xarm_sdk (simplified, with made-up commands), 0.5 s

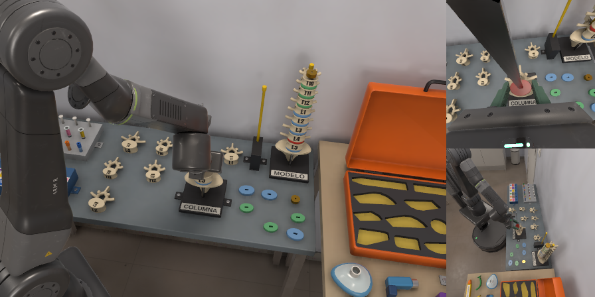R 517 66 159, 45 40 -80, 66 -75 -1, 47. Base. Camera 110 -445 903, 47 50 -72, 75 -66 3
arm.set_servo_cartesian([517.1, 66.1, 159.5, -179.6, -36.8, 40.9])
arm.set_gripper_position(363)
base.move(0.0, 0.0, 0.0)

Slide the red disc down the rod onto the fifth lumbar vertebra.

arm.set_servo_cartesian([516.9, 66.1, 137.8, -179.7, -36.8, 41.0])
arm.set_gripper_position(456)
base.move(0.1, -0.1, 0.0)
